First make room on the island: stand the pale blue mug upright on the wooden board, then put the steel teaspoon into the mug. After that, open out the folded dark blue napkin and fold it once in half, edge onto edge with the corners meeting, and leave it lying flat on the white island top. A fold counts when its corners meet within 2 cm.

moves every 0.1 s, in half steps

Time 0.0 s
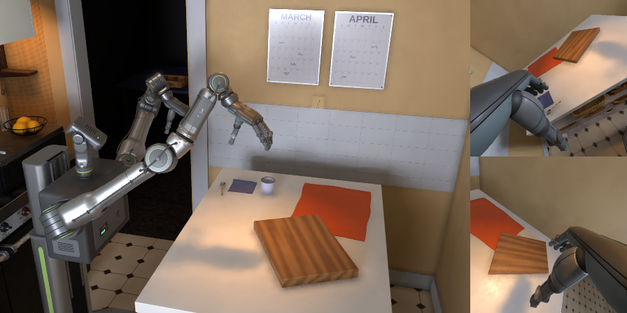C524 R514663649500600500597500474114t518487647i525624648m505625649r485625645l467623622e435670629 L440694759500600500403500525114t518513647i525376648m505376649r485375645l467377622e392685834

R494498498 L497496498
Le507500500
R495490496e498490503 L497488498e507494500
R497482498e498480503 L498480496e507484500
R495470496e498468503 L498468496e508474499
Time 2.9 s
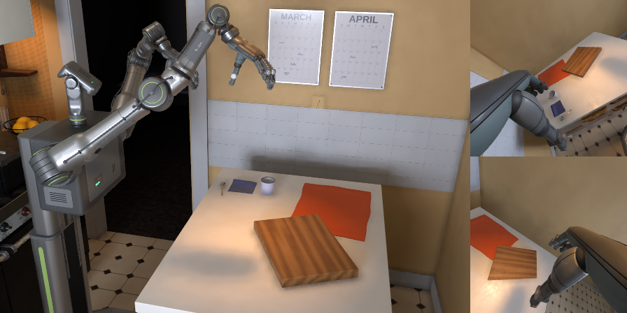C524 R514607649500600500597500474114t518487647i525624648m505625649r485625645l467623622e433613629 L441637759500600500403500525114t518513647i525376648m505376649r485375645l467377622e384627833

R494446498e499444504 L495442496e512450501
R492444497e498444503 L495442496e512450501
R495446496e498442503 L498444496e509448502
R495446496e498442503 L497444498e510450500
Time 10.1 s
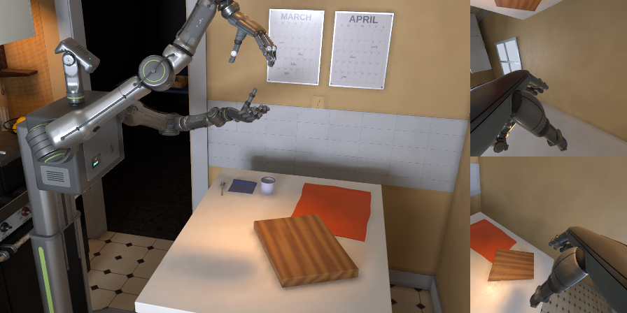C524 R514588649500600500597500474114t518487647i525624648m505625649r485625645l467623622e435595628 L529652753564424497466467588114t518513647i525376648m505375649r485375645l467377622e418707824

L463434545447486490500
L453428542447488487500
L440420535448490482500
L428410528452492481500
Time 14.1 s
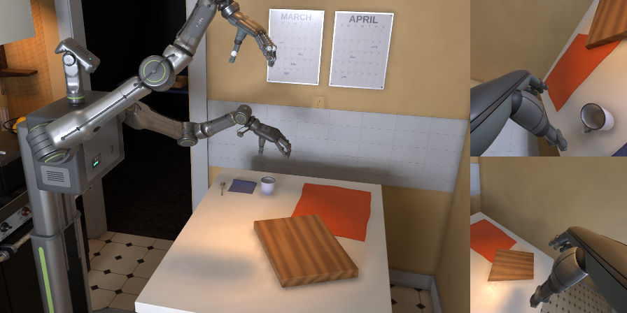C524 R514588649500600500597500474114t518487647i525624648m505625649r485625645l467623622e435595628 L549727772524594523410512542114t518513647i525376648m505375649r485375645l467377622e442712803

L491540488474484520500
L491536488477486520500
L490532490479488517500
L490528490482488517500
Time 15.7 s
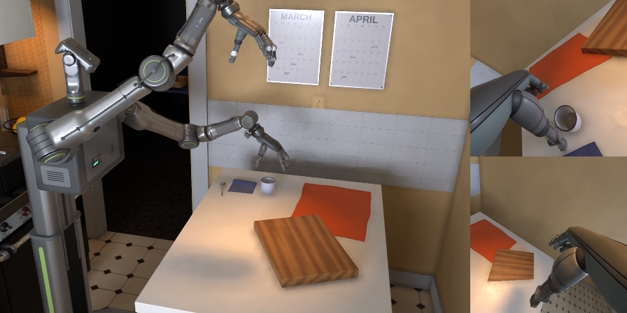C524 R514588649500600500597500474114t518487647i525624648m505625649r485625645l467623622e435595628 L546740767500600500403500526114t518513647i525376648m505375649r485375645l467377622e444714799

L492494497
hold
hold
hold
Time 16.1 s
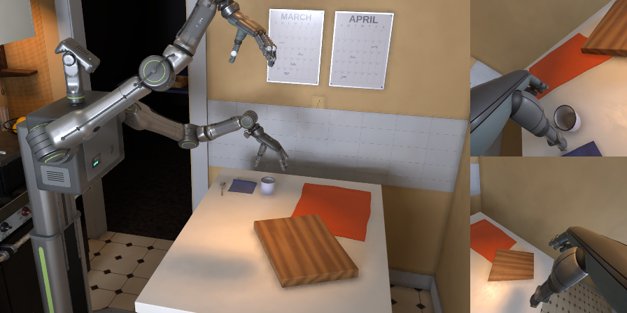C524 R514588649500600500597500474114t518487647i525624648m505625649r485625645l467623622e435595628 L545739767500600500403500526114t518513647i525376648m505375649r485375645l467377622e444714799

L497502498
L488534493t500497501i500504501m500504500r500504500l500503501
L479568491t500495501i500505501m500507500r500507500l500505503
L476586489i500505500m500505500r500505500l500506503
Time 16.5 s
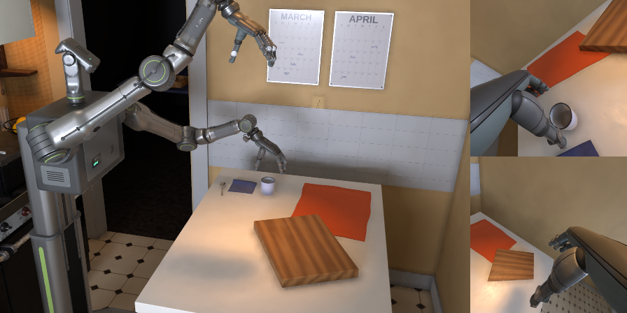C524 R514588649500600500597500474114t518487647i525624648m505625649r485625645l467623622e435595628 L544746766500600500403500526110t518509648i525381649m505381649r485380645l467381624e442716799

L479582491t500495500i500504500m500505500r500505500l500506503
L488566493t500495500i500504500m500505500r500505500l500501500
L494556495t500496500i500505500m500505500r500505500l501500500
L498546496t500495500i500504500m500505500r500505500l500501501
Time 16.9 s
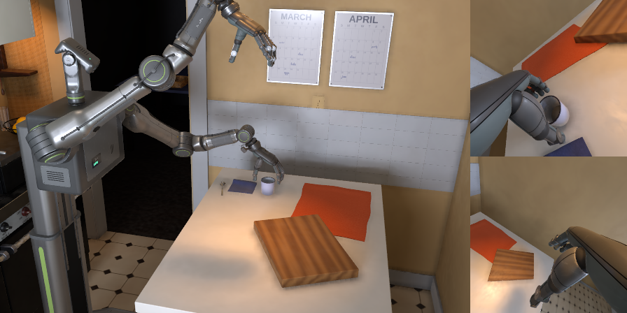C524 R514588649500600500597500474114t518487647i525624648m505625649r485625645l467623622e435595628 L542757765500600500403500526100t518503648i525386649m505386649r485386645l467384626e438723796

L500542497t500499500i500499500m500501500l500504502
L498528499t500494500i500502500m500502500
Lt500499500i500501500l500501500
Lt500497500
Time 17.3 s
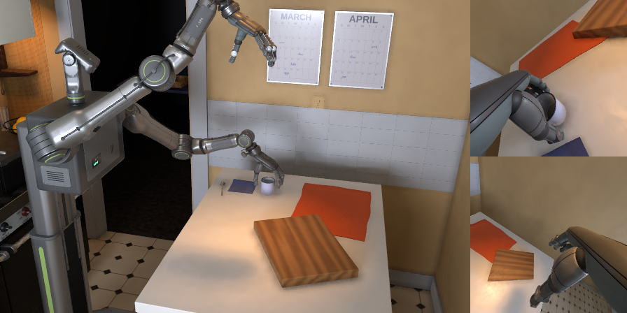C524 R514588649500600500597500474114t518487647i525624648m505625649r485625645l467623622e435595628 L542763765500600500403500526092t518499648i525388649m505389649r485389645l467390629e437726794

Lt500492500i500504500m500504500r500505500l500502501
Lt500498500i500503500m500503500r500503500l500503501
Lt500497500i500505500m500506500r500505500l500506501
Lt500495500i500507500m500507500r500507500l500508500
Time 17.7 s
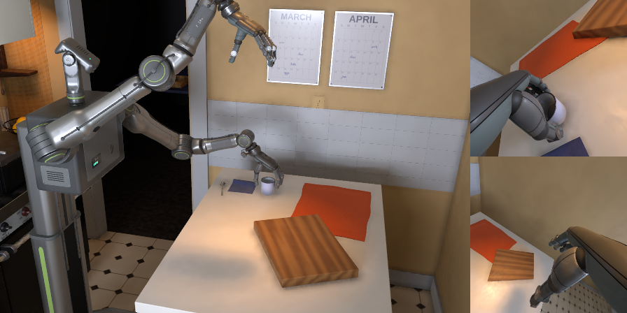C524 R514588649500600500597500474114t518487647i525624648m505625649r485625645l467623622e435595628 L542763765500600500403500526083t518494648i525393649m505394649r485394645l468397630e437726794

Lt500491500i500509500m500510500r500510500l500509500
Lt500490500i500510500m500510500r500511500l499509500
Lt500490500i500510500m500511500r500510500l500505500
Lt499490500i500511500m499500500r500510500l500504500
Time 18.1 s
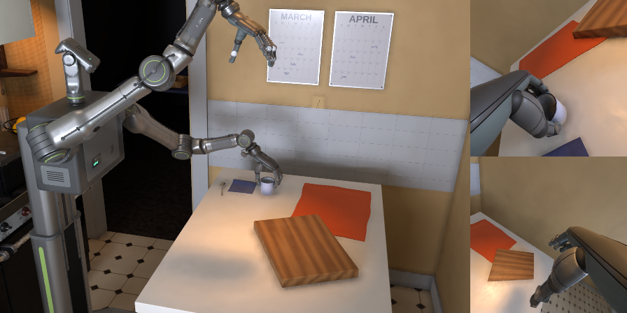C524 R514588649500600500597500474114t518487647i525624648m505625649r485625645l467623622e435595628 L542763765500600500403500526060t518483648i525406649m505405649r485407645l467407630e437726794

Lt500501500i501500500m500500499r500503500l500500499
Lt500495499i500500499m500502499l500499500
Lt501489498i500504499m500504499l500499500
Lt501486498i499507499m500504500
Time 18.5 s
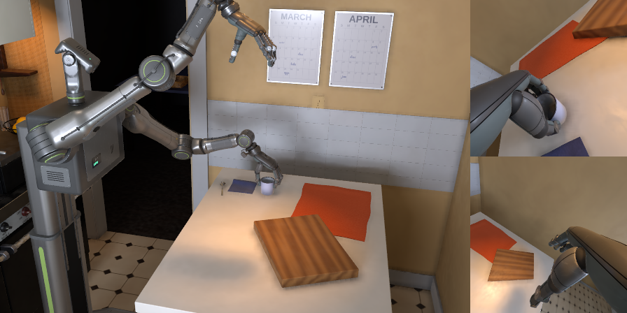C524 R514588649500600500597500474114t518487647i525624648m505625649r485625645l467623622e435595628 L542763765500600500403500526058t519481648i525406649m504404649r485409645l467406630e437726794

Lt501485498i499510499m500508499
Lr500503500l500504500
Lt500485498i500510499r500504500
hold
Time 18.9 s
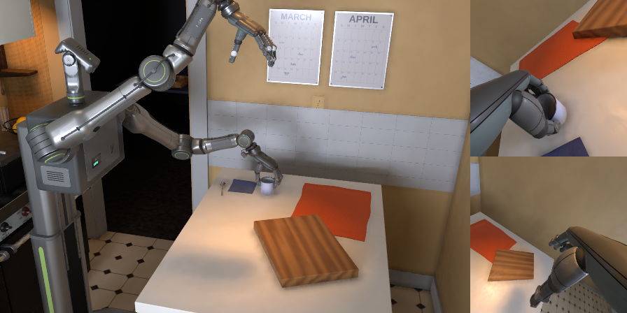C524 R514588649500600500597500474114t518487647i525624648m505625649r485625645l467623622e435595628 L542763765500600500403500526057t519481648i525407649m504405649r485412645l467410630e437726794

Li500509499
hold
hold
L500458497
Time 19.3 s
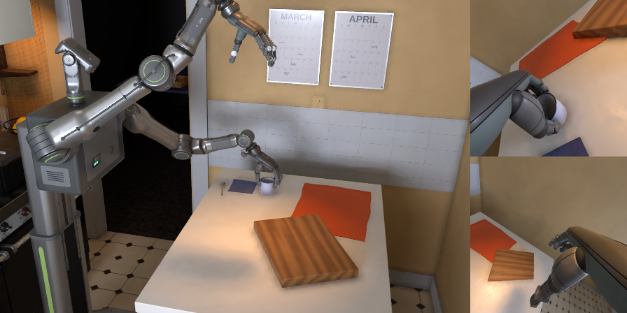C524 R514588649500600500597500474114t518487647i525624648m505625649r485625645l467623622e435595628 L542763765500600500403500526057t519481648i525407649m504405649r485412645l467410630e437726794

L501420496
L505392486
L507396468i499507499r500503499
L519422433
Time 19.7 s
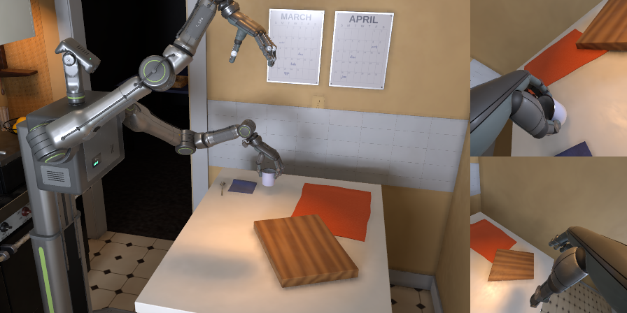C524 R514588649500600500597500474114t518487647i525624648m505625649r485625645l467623622e435595628 L543748763500600500403500525056t519481648i525410649m504405649r485411645l467410630e441720796

L530450399
L540478367
L545490353
L547494344
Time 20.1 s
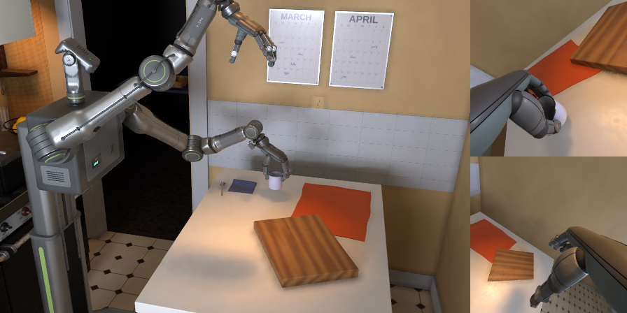C524 R514588649500600500597500474114t518487647i525624648m505625649r485625645l467623622e435595628 L551744742500600500403500525056t520481648i525410649m504405649r484411645l467410630e451722780

L547494344t498484498i500504500r501503499
L545494343
L544494345
L545494343
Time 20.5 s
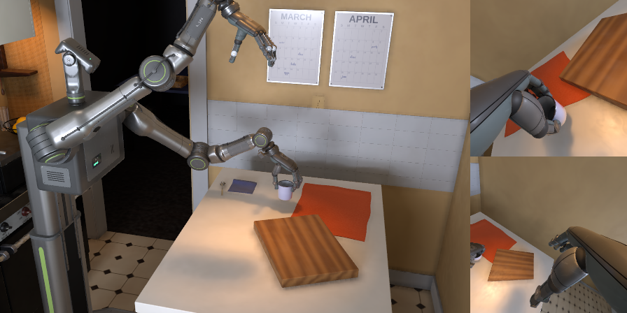C524 R514588649500600500597500474114t518487647i525624648m505625649r485625645l467623622e435595629 L558744719499600500403499526056t519481648i525410649m504405649r484411644l467410630e460722756

L547494344
L547494344
L546494346
L543496349
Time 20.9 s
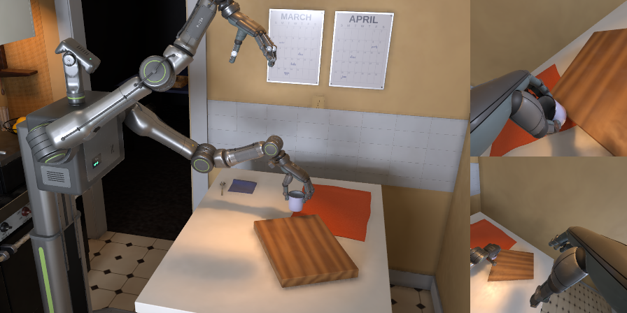C524 R514588649500600500597500474114t518487647i525624648m505625649r485625645l467623622e435595629 L568744690499600500403499526056t519481648i525410649m504405649r484411644l467410630e467714733

L540500359t497484497m501508499
L530516389
L519534426
L507540465
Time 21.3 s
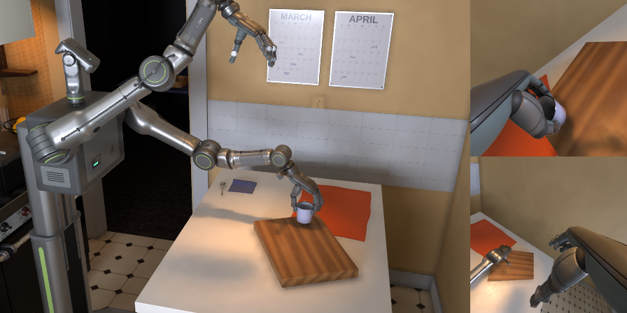C524 R514588648500600500597500474114t518487647i525624648m505625649r485625645l467623622e435595629 L573747672499600500403499526056t518481648i525410649m505405649r485410644l467410630e471703716

L501536488
L499524502
L498516503
hold
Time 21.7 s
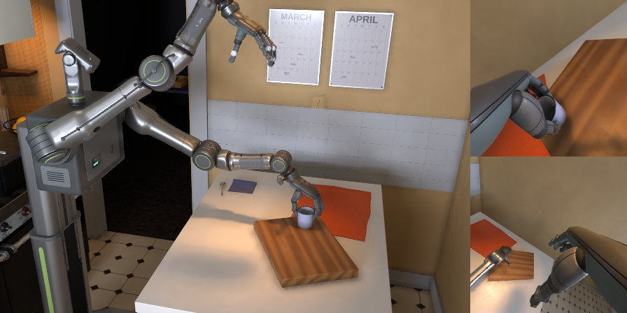C524 R514588649500600500597500474114t518487647i525624648m505625649r485625645l467623622e435595629 L574751672500600500403500526056t518481648i525410649m505405649r485410644l467410630e471703714

L494508501
hold
hold
Lt500484498r501503500
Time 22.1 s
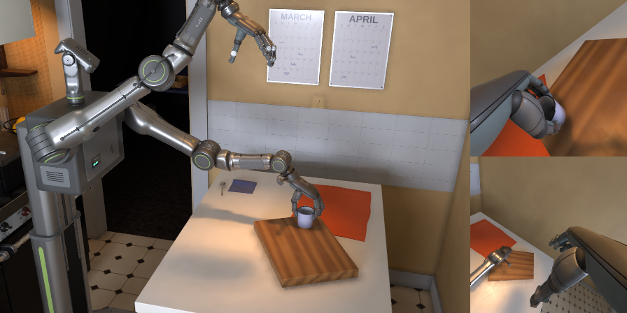C524 R514588649500600500597500474114t518487647i525624648m505625649r485625645l467623622e435595629 L574751672501600500403500526056t517481648i525410649m505405649r485410644l467410630e471703714

hold
hold
Lt500486499i499503500m500507499
L493508502t500492499i499502499m500504499r501502500
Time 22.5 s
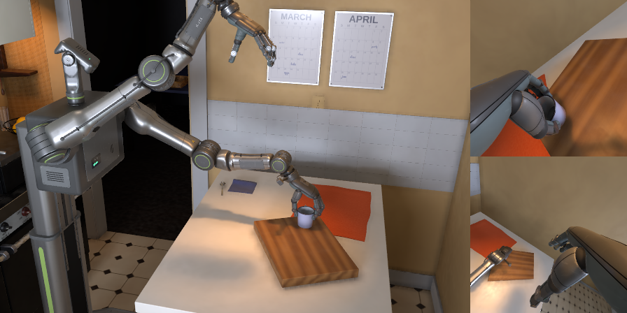C524 R514588649500600500597500474114t518487647i525624648m505625649r485625645l467623622e435595629 L574751672501600500403501526056t518482648i525410649m505405649r485410645l467410630e471703714

Lt500499500i500501500m500501500r500501500
Lt500501500i500499500m500499500r500499500l500499500
hold
Li500499500m500499500r500498500l500498500
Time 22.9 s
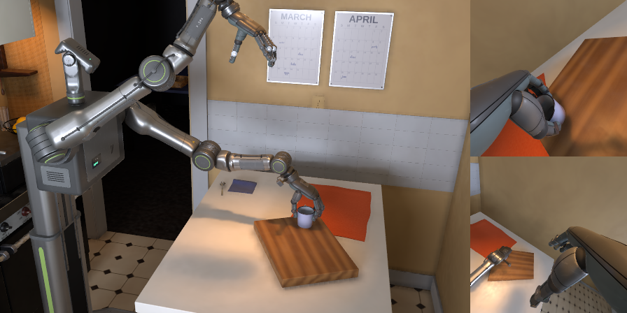C524 R514588649500600500597500474114t518487647i525624648m505625649r485625645l467623622e435595629 L574753672500600500403500526059t518483648i525409649m505404649r485409645l467410630e470703714

Lt500501500i500498500m500499500l500498500
Lt500503500i500497500m500497500r500497500l500496500
L494496501t500506500i500492500m500494500r500492500l500493500
L493496500t500505500m500496500r500492500l501493500
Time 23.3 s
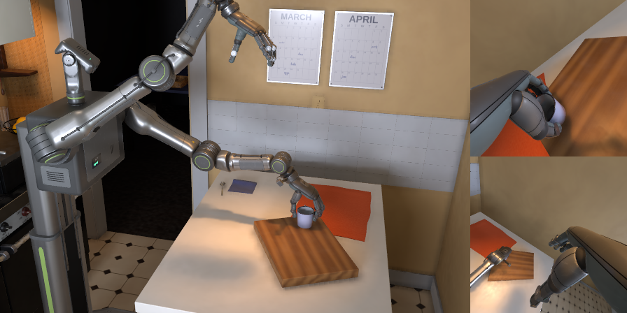C524 R514588649500600500597500474114t518487647i525624648m505625649r485625645l467623622e435595629 L574753672500600500403500526069t518487648i525403649m504399649r485403645l467403630e470703715

Lm500499500
Ll500496500
Lt500499500l500497500
Lt500502500i500497500m500498500r500497500l500497500
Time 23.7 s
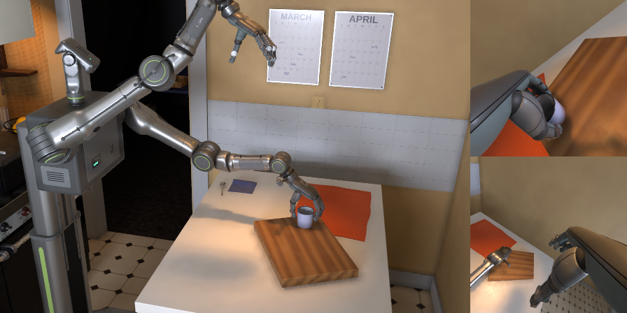C524 R514588649500600500597500474114t518487647i525624648m505625649r485625645l467623622e435595629 L574753672500600500403500526071t518489648i525400649m504399649r485400645l467398630e470704715

Lt500504500i500495500m500496500r500495500l500497500
Li500496500
hold
hold
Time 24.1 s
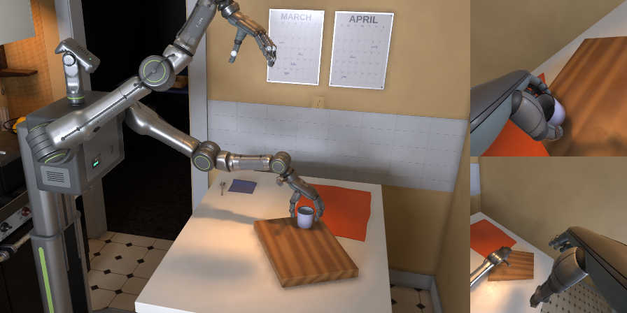C524 R514588649500600500597500474114t518487647i525624648m505625649r485625645l467623622e435595629 L573753672500600500403500526079t518493648i525396649m504396649r485395645l467395630e470704715

hold
L494496501t500503500i500498500m500498500r501498500l501499500
Lt500505500i500496500m500496500r501496500l501497499
Li500496500r500496500l500496499
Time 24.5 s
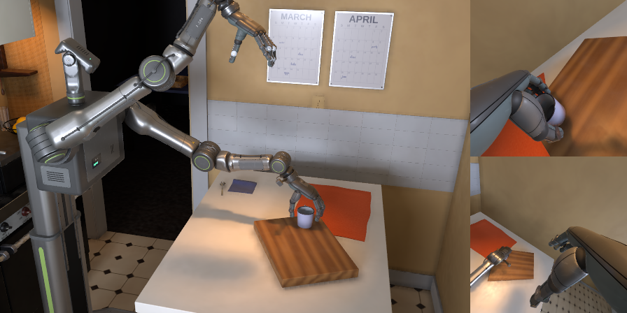C524 R514588649500600500597500474114t518487647i525624648m505625649r485625645l467623622e435595629 L573753672500600500403500526085t518496648i525393649m504393649r485392645l468393629e470704715

Ll499495499
hold
hold
L494484498t500503500i500497500m500497500r500497500l500497499
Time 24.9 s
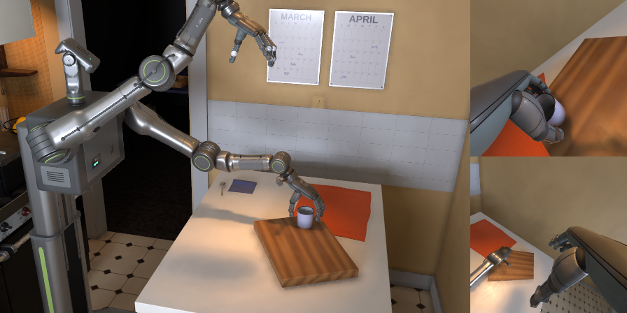C524 R514588649500600500597500474114t518487647i525624648m505625649r485625645l467623622e435595629 L573753672500600500403500526088t518497648i525391649m504392649r485391645l467390629e470704715

L493460500l500496498
L493434500l500497499
L493418500t500504500i500496500m500496500r500496500l500495498
L493426500l499495498
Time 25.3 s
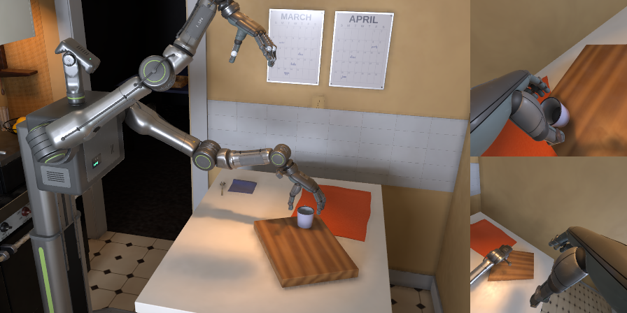C524 R514588649500600500597500474114t518487647i525624648m505625649r485625645l467623622e435595629 L573745672500600500403500526095t517501648i525388649m504388649r485387645l467387627e471703716

L493452500
hold
hold
hold
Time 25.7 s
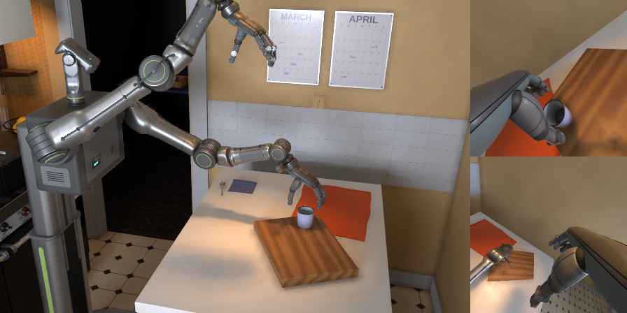C524 R514588649500600500597500474114t518487647i525624648m505625649r485625645l467623622e435595629 L573739672500600500403500526100t517504648i525385649m504386649r485385645l467384626e471702716

hold
hold
Li499499500m500505499r500501500
Lt501503500i497496500m501527492r500520498l501506502
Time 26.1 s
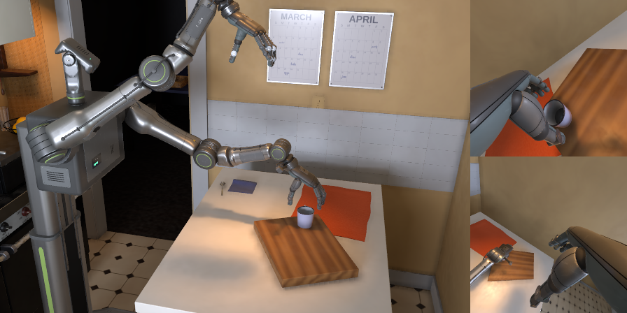C524 R514588649500600500597500474114t518487647i525624648m505625649r485625645l467623622e435595629 L573739672500600500403500526099t517504648i525385649m504390648r485386645l467385626e471702716

Lt501507500i495493500m502554468r501551482l503535503
Lt500508499i494493499m502551451r503561453l508565481
Lm504529452r503540444l507558451
Li498498499r502515460l503528446
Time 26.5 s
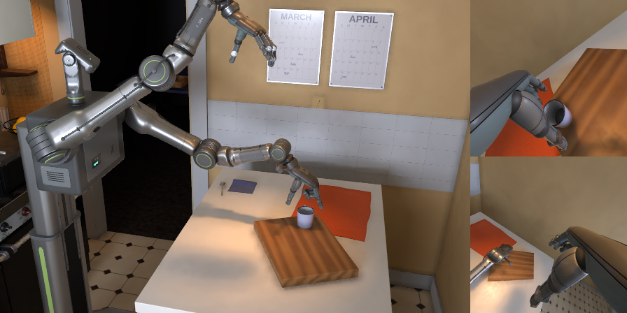C524 R514588649500600500597500474114t518487647i525624648m505625649r485625645l467623622e435595629 L573739672500600500403500526082t518512647i518377648m507448594r488451591l474456592e471702716

Lr501502484
Lm500500497l501499492
Lr500500497l501500498
Ll500500498
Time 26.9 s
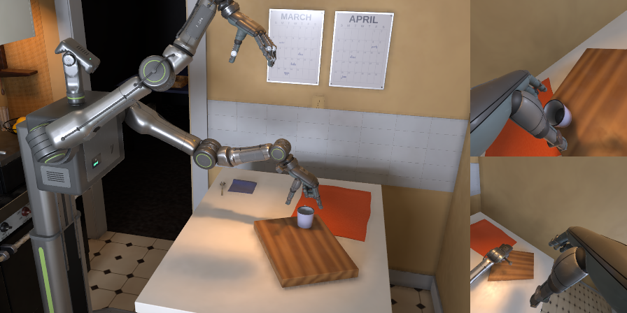C524 R514588649500600500597500474114t518487647i525624648m505625649r485625645l467623622e435595629 L573739672500600500403500526081t518512647i518379649m508448588r488453582l475455573e471702716

Li500497499r500500497l500500498
Lr500500498l500499499
Ll500499499
L492496504t500494501i500503501
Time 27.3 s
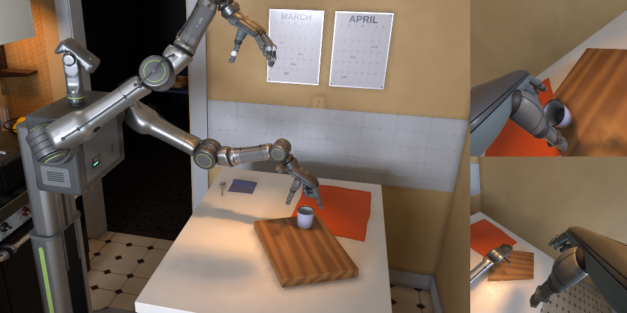C524 R514588649500600500597500474114t518487647i525624648m505625649r485625645l467623622e435595629 L573739672500600500403500526082t518512647i518378648m507448588r488453579l475454572e471702716

L472496526500498500500t500493501i500505501
L450496552500496500500t500496501i500503501
L430498577500494500500t500494501i500504501m500500499r500499498l500500499
L419498592500494500500t500498500i500501500m500501500r500500499
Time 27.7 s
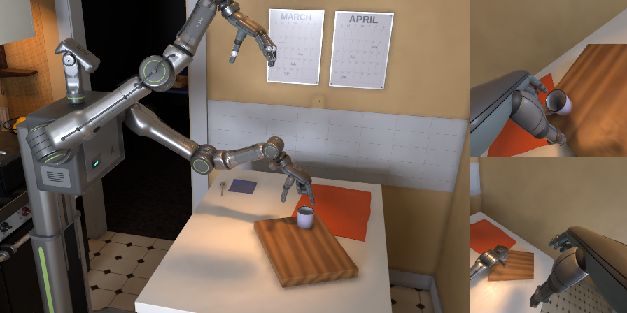C524 R514588649500600500597500474114t518487647i525624648m505625649r485625645l467623622e435595629 L565739681501600500403501523071t518504649i518383650m508448588r488452578l474453571e468711722

L414498598502494501500t500497500i500504500
L410498600502494501500t500498499m500500501l501500500
L409498599t500494499i500505499
L409498599500494503500t500496500i500507500
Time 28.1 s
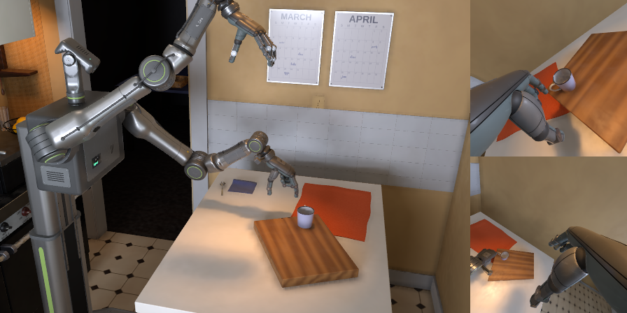C524 R514588649500600500597500474114t518487647i525624648m505625649r485625645l467623622e435595629 L551739697501600500402501520063t518499648i518389649m507448589r488453578l475453570e459725736

L410498600t500495500i500509499
L410498600500494503500t500494500i500504500
L410498600500494503500t500491500i500504500
L410498600500494503500t500495500i500506498
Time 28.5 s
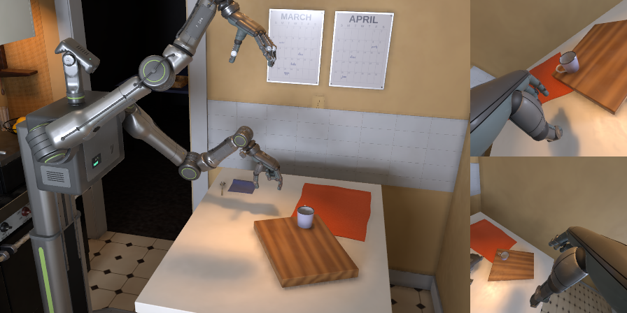C524 R514588649500600500597500474114t518487647i525624648m505625649r485625645l467623622e435595629 L536739714501600500401501517051t518491648i518396649m507448589r488453578l475453570e451733752

L411502598500494503500t500496499i500505499
L414506595t500496495i500505494
L416512592500496503500t500495493i500505492
L422518589500496503500t500496493i500504491
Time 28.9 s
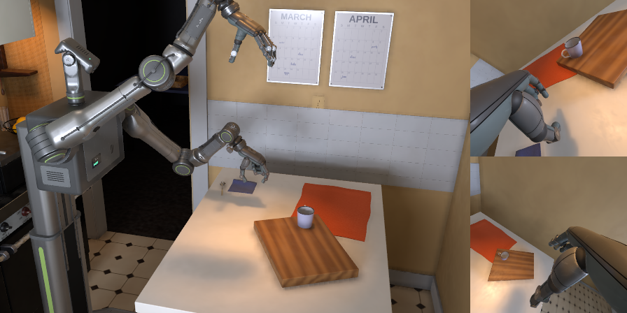C524 R514588649500600500597500474114t518487647i525624648m505625649r485625645l467623622e435595629 L523740729501600500401501514040t518485642i518405641m507448589r488453578l475453570e441736771

L424524585500494503500t500497494i500504492
L428530581t500495491i500503493
L430534577502496501500t500495493i500501499m500500499
L431536576500496500500t500495498i500504500m500500498r500499499l500500499
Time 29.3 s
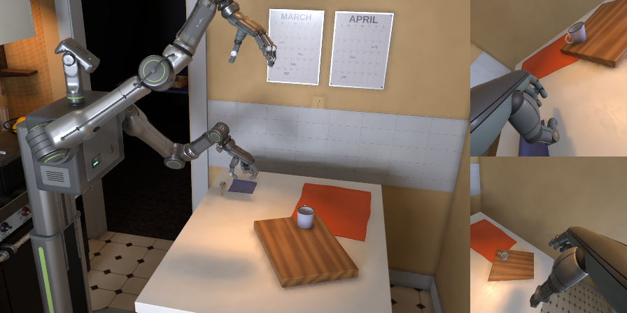C524 R514588649500600500597500474114t518487647i525624648m505625649r485625645l467623622e435595629 L511746743500600500401500511033t518479633i518408635m507448588r488453578l475453570e429736789

L430538575500496500500t500499498i500502497m500500499r500499500l500500501
L430538575500494500500t500499497i500501498r500500501l500500501
L430538575t500498499i500501500r499500500l501500500
L431536576499496502500t500501498i500500497m500500501r499500500l501500500
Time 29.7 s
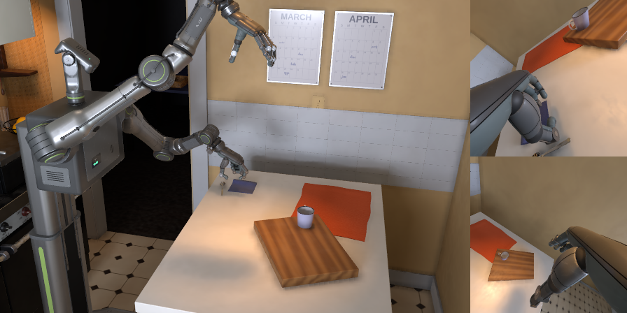C524 R514588649500600500597500474114t518487647i525624648m505625649r485625645l467623622e435595629 L500752756501600500400501508029t518477631i519411633m508448588r488452578l475453571e413733805

L431538576499496502500t501498497i501503496l500501500
L431536576500496500500t501497497l500500501
L445530558500496500500i500503499r501500500l500500501
L465516536t500501501i500501500l501500500
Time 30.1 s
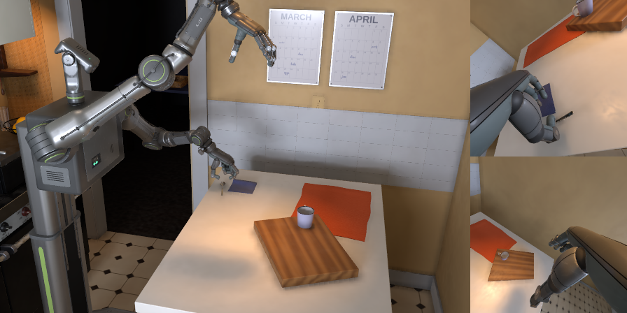C524 R514588649500600500597500474114t518487647i525624648m505625649r485625645l467623622e435595628 L489758767500600500400500506025t519475628i520414629m507448588r488452579l475454572e398724820

Lt501497499i501505499m500500498r500500498l500500498
Lt500499499i500501500m499500500r499500500l500500499
Lm500500501r500500501
Lm500500501
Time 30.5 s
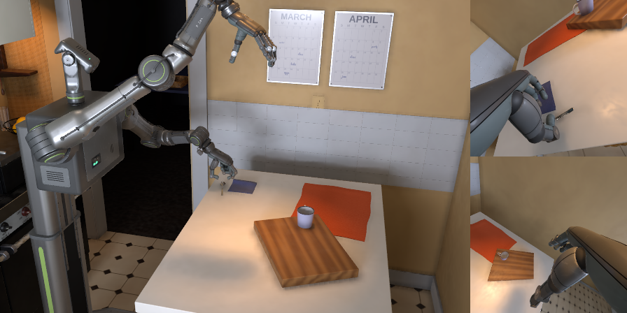C524 R514588649500600500597500474114t518487647i525624648m505625649r485625645l467623622e435595628 L489759768500600500400500506024t519474628i520416629m507448588r488452578l474454570e396723822

L496500499t500499500i500502500
L496514499t501500500i500501500
L494528501t500497500i500503499m500500499r500500499
L494540501502500501500t500499500i500501500m501500500r499500500
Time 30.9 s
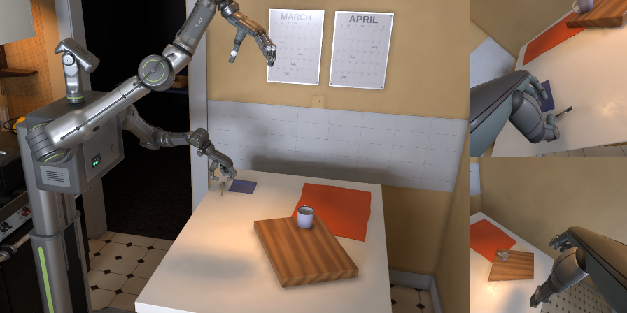C524 R514588649500600500597500474114t518487647i525624648m505625649r485625645l467623622e435595628 L488762769500600500400500506021t520472628i520418629m507448588r488452578l474454570e395724821

L493542500t500496500i500505500m500500501
L493542500t501496500m500500501
L494540498i501505500
L496534499t500497500i500504500r501500500
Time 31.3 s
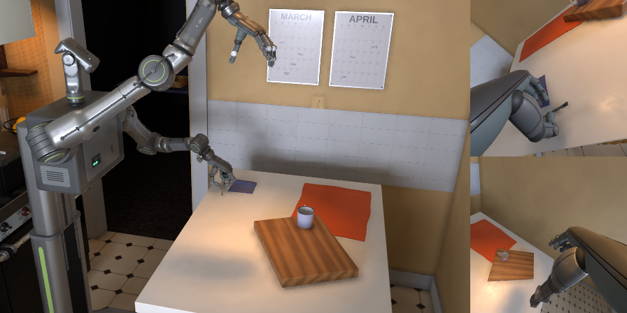C524 R514588649500600500597500474114t518487647i525624648m505625649r485625645l467623622e435595628 L488769769499600500400499506014t520468628i521423629m508448589r488452579l474454571e391730817

L496530499t500497500
L496526499t500497500
L497524498t500497500
L497522500t500500499i500503499m500500499r500500499
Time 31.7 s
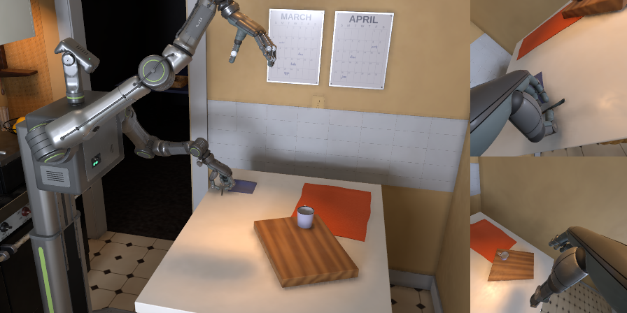C524 R514588649500600500597500474114t518487647i525624648m505625649r485625645l467623622e435595628 L488774769499600500400499506010t520464628i521425629m508448589r489452579l474454571e389733814

L498520499t500501500i500501500r499500500
Lt501500500i500501500
L497506498t501496499i501504499m500500498r500500498l501500498
Lt500500501i500499500m500500501r501500500l501500500
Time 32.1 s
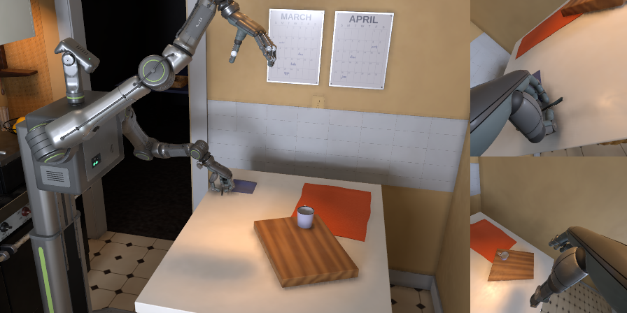C524 R514588649500600500597500474114t518487647i525624648m505625649r485625645l467623622e435595628 L488776769499600500400499506007t521463627i522428629m508448587r488452577l475454570e388735813

Lt500500501r500500501l500500501
hold
hold
Lt499497500i500504501
